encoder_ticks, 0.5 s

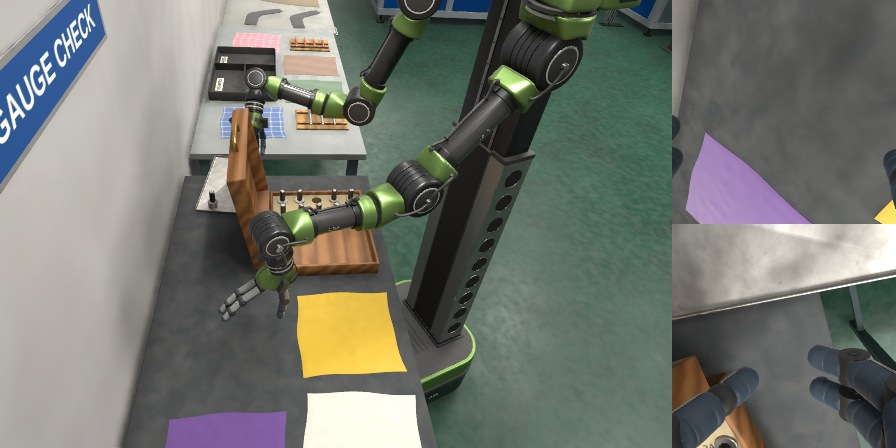R joints 37 14 87 46 -103 99, 494 -420 118, -2 10 -99, -56 -83 -7, 32, tips 0 -25 145, 12 24 147, -12 24 147. L joints 0 37 56 0 -104 0, 727 220 135, 48 0 -88, -88 0 -48, 126, tips 0 75 145, 12 -74 147, -12 -74 147. Torso joints 781. Base. Camera 919 875 1015, -38 -65 -66, -89 45 7
2466,2202,3043,2566,880,3169,32,0,-25,145,12,24,147,-12,24,147,2048,2468,2686,2048,861,2048,126,0,75,145,12,-74,147,-12,-74,147,781,0,0,2048

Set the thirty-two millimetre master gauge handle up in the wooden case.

2414,2401,2720,2570,997,3070,32,0,-25,145,12,24,147,-12,24,147,2048,2467,2689,2048,860,2048,126,0,75,145,12,-74,147,-12,-74,147,781,0,0,2048
